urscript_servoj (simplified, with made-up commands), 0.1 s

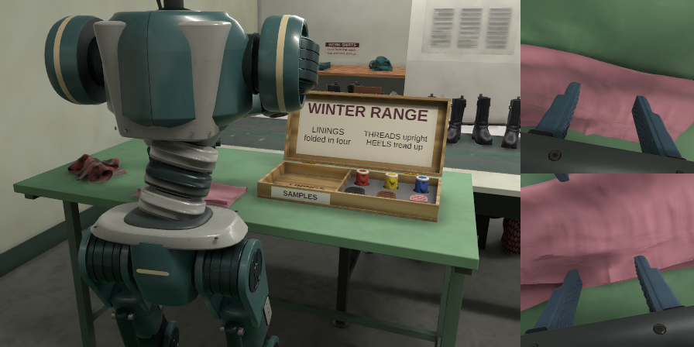R joints 69 -12 -104 94 -131 93 117, 321 130 56, 37 -5 -93, -12 -99 0, 56. L joints 79 26 -101 87 -88 81 53, 432 105 56, -23 2 -97, -14 -99 1, 56. Torso joints 430. Base. Camera -872 -355 493, 93 19 -31, 20 -98 0
right: servoj([1.2022, -0.2068, -1.8086, 1.6424, -2.2816, 1.6240, 2.0507])
right: rq_move(124)
left: servoj([1.3754, 0.4515, -1.7643, 1.5117, -1.5425, 1.4149, 0.9200])
left: rq_move(126)
set_torso([0.430])
set_base([0.000, 0.000, 0.0000])

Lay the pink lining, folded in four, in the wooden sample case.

right: servoj([1.1645, -0.2049, -1.8548, 1.5897, -2.3212, 1.5636, 2.0337])
left: servoj([1.3264, 0.4373, -1.7834, 1.4715, -1.5739, 1.3700, 0.9113])
set_base([0.000, 0.000, 0.0002])
